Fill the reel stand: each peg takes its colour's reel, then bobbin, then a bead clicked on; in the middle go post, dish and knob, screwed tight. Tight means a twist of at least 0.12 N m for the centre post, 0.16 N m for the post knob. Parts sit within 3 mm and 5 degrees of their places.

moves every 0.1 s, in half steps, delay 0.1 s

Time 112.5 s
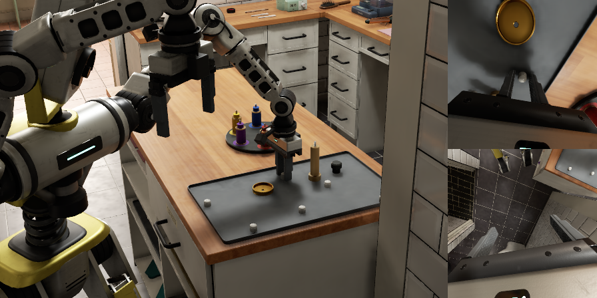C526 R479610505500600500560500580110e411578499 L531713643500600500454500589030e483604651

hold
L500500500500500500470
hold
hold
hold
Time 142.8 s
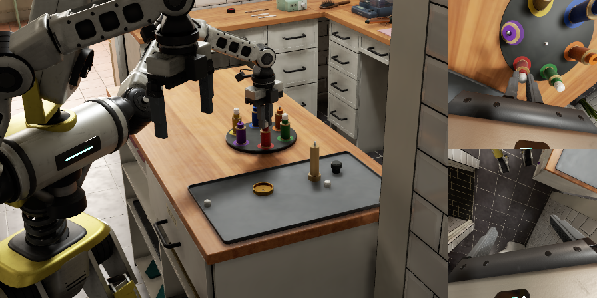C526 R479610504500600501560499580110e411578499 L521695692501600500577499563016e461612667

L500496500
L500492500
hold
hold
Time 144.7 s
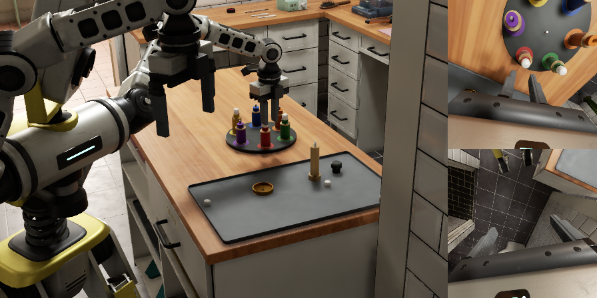C526 R479610505500600500560500580110e411578499 L526689685498600503582500557027e462608665

L551478416507524505500
L551478416507524505500
L550478418509524504500
L552478419509524504500
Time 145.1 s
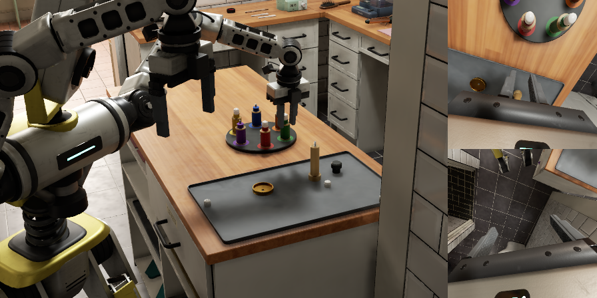C526 R479610505500600500560500580110e411578499 L537684666495599510591500541027e471607661

L552476419507524503500e552510475
L552478419508524501500e555508467
L553480417510524502500e555508461
L553494417508524501500e559506452
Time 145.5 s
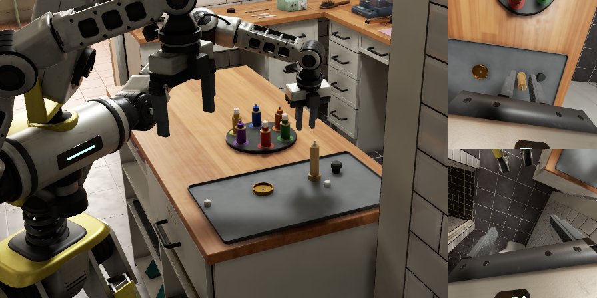C526 R479610505500600500560500580110e411578499 L548679649496598518597500523027e482609655

L550516423508522501500e557502445
L537550441506518500500e550510453
L525580462503512499500e538522467
L513594482
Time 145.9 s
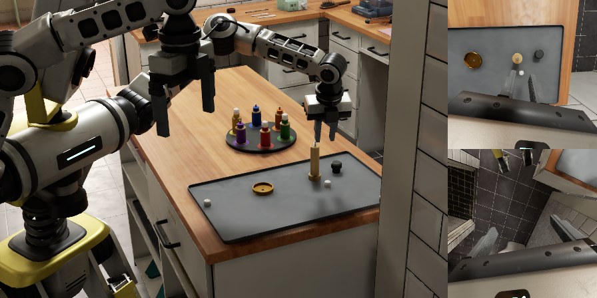C526 R479610505500600500560500580110e411578499 L558683633497597526600501508027e494611644

L505594493
L501578498
L500556500
L500528500
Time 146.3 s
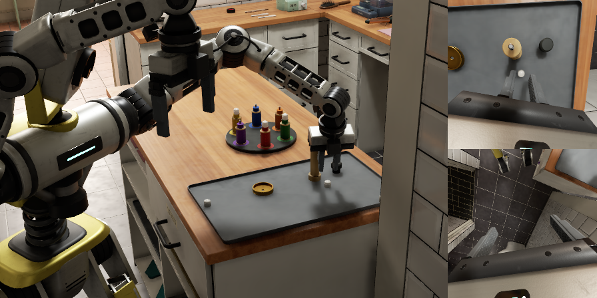C526 R479610505500600500560500580110e412578499 L559703630498597526600500506027e500618640

L500508500
hold
L500500500
L500502500
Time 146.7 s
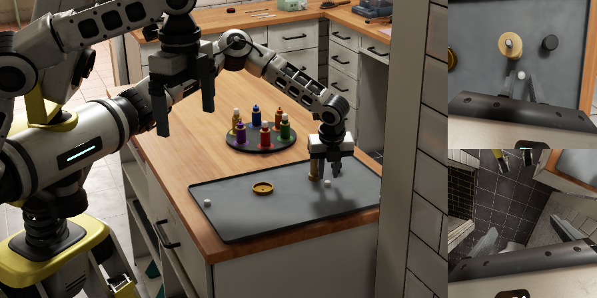C526 R479610505500600500560500580110e412578499 L559706630499597526600500506027e501619640

L500514500
L500526500
L500528500
L499524502
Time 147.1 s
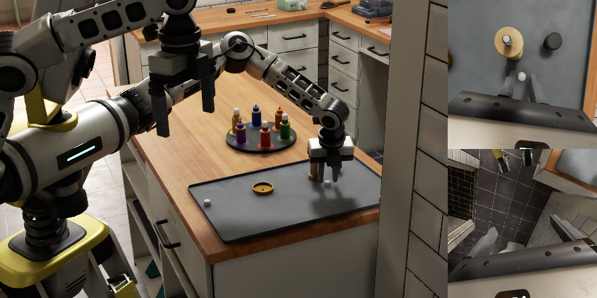C526 R479610505500600500560500580110e412578499 L559710630499597526600500505027e502621639

hold
L500504500
hold
L500500500500500500473
hold
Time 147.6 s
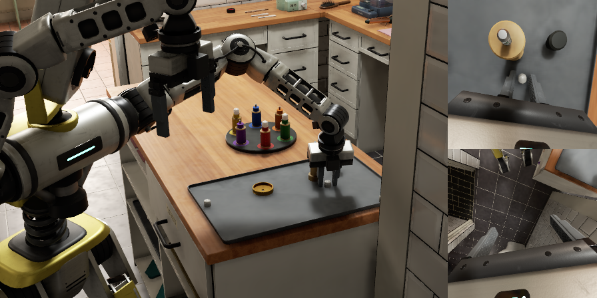C526 R479610505500600500560500580110e412578499 L559713630499597526600500506027e503622639

hold
hold
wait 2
L501468498
L501432498e483470511
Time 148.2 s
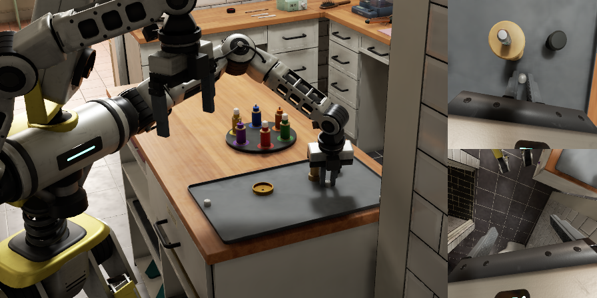C526 R479610505500600500560500580110e412578499 L559712631499597526600500506016e502622639

L500410500e479462511
L499400502e475460510
L496396509
L490400522502502501500
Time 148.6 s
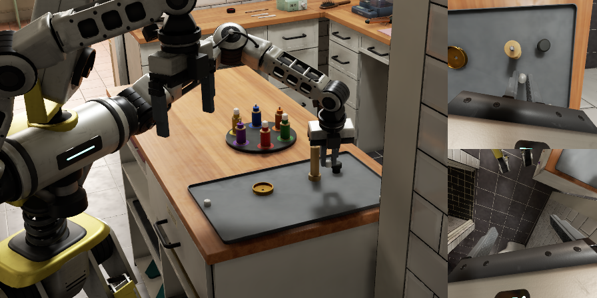C526 R479610505500600500560500580110e412578499 L559694630499597525600500505016e498615642

L480422548
L471448572502504501500e451488546
L462478588e447498550
L458500593499504502500e446500548
